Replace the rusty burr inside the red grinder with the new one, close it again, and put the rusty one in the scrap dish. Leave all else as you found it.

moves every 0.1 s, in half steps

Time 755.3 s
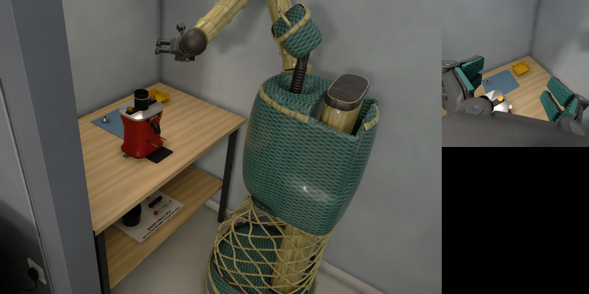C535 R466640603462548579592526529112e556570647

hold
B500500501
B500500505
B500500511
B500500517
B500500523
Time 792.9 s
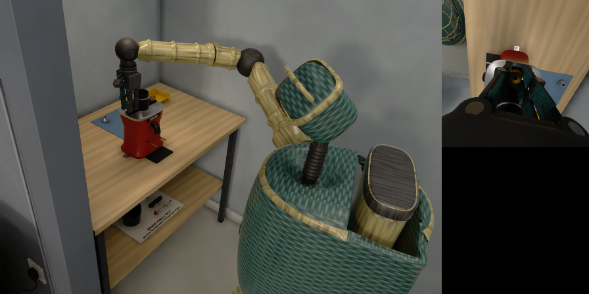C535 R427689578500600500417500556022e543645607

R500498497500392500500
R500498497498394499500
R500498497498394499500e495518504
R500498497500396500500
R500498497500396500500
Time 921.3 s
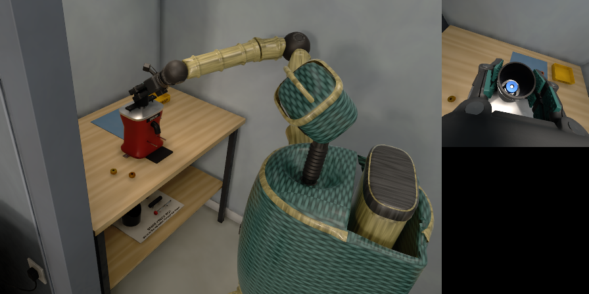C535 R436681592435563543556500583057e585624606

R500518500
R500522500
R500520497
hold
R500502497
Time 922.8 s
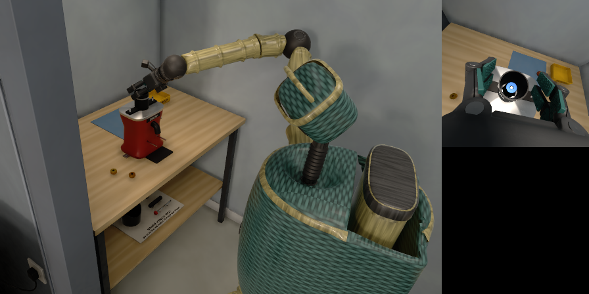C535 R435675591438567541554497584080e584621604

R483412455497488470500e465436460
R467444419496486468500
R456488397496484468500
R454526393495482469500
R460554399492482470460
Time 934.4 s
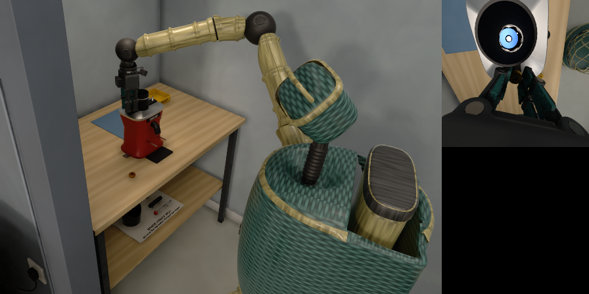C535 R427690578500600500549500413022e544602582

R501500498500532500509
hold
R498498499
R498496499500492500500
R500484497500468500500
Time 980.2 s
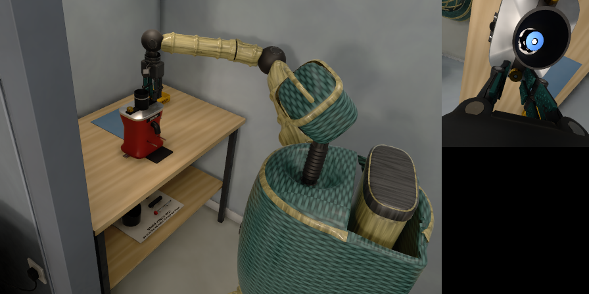C535 R446689605500600500408500539030e565643612

R500506497500434500484
R501500498500462500500
R501498498
hold
hold
hold
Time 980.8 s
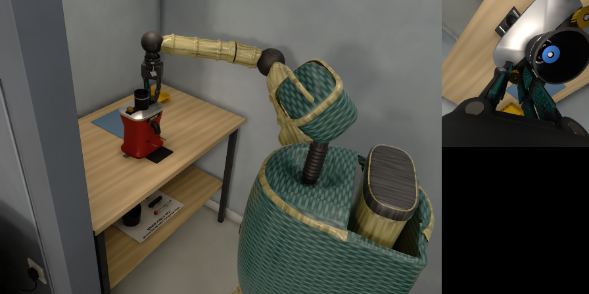C535 R446690605500600500400500508022e565645613

hold
hold
R501498496
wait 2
R501498496500542500500
R501498496500586500500
R501498496500604500500
R501498496500606500500
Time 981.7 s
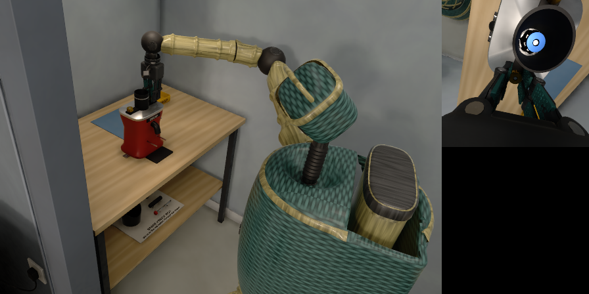C535 R446690605500600500416500554022e565643612

R501498496500606500500
R501498496500606500500e500492497
R501498496500606500500
R501498496500606500500
R501498496500606500500
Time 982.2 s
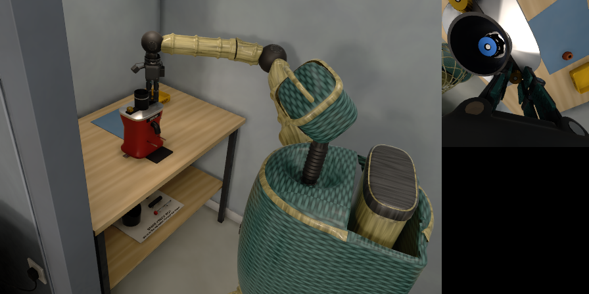C535 R446690605500600500498500600022e566640611

R501498496500606500500
R501498496500606500500
R501498496500606500500
R501498496500604500500e499488494
R501498496500604500500
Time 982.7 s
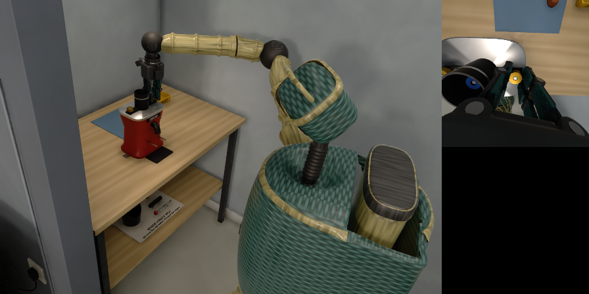C535 R446690605500600500581500559022e566636609

R501498496500606500500
R501498496500606500500
R501498496500606500500
R501498496500606500500e497484493
R501498496500606500500
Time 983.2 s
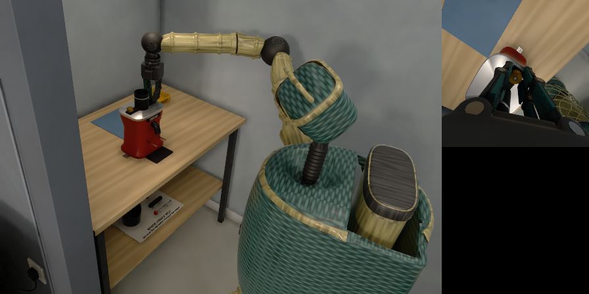C535 R446691605500600500594501466022e566631607

R500498497500600500500
R501498498500584500500
R501498498498564499500
R502498497500534500500
hold
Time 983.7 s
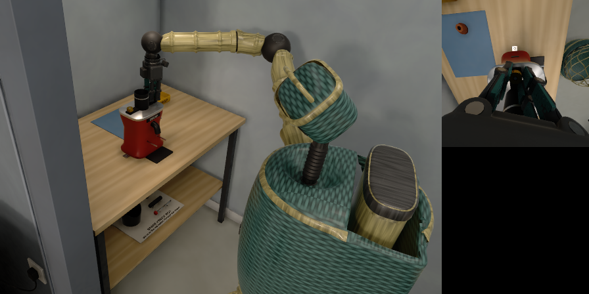C535 R446691605500600500556500417022e566627605

hold
R501498496500502500510
R501498496500502500508
hold
hold
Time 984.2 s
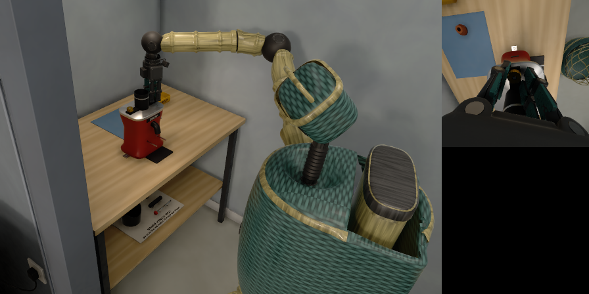C535 R446690605500600500555500416030e566627605

R500498500
R500478500
R500450500
R500418497
R500398497
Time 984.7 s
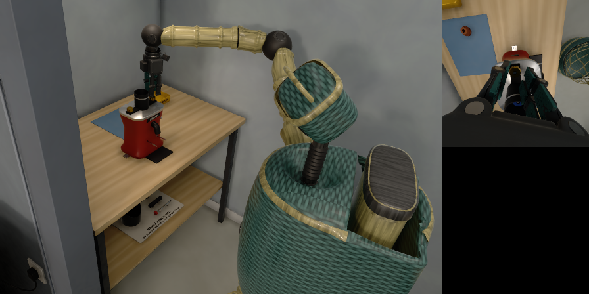C535 R446681605500600500555500416030e566623604

R490426520507480507500
R480482552517450517526e515520513
R474540577526428522500e526550532
R471574588535418523500
R470588585541416522500
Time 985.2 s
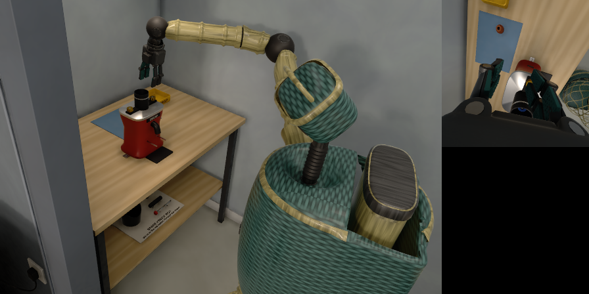C535 R441679619482598513585522452056e571629607

R471590580546418519500
R472594579553420516500
R474598577557422514500
R475596576560426509500
R475598571565430505500
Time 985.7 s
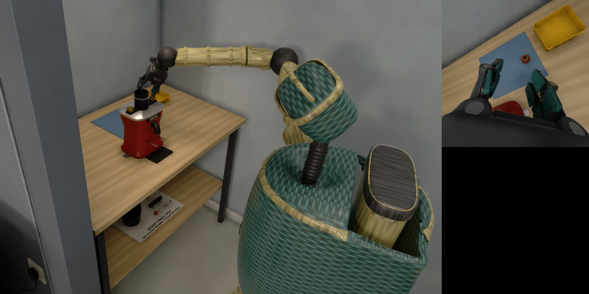C535 R433704641454582533587535533056e579645614

R477596560566436504500
R482594549563444501500
R489580532554456500500
R494564515546468499500
R498540506528480498500
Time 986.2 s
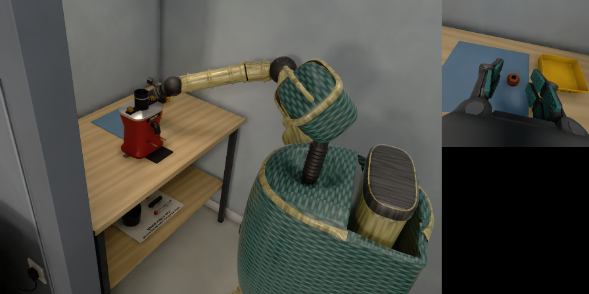C535 R429724653437563545563507578056e580655617

hold
R501504498502498501500
R501500496
hold
hold
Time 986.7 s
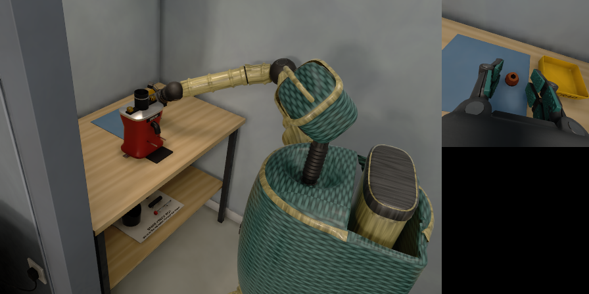C535 R429728653434559547558500582056e581656617

R490506507
R474518518
R465530524
R466534523
R479530515
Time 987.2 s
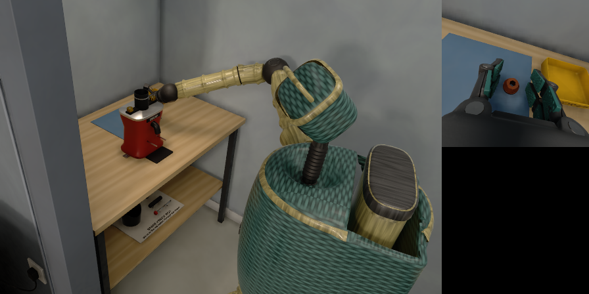C535 R423734658434559546558500582056e572657617

R489524505
R497518500
R501510498502500501471
R501504498
hold
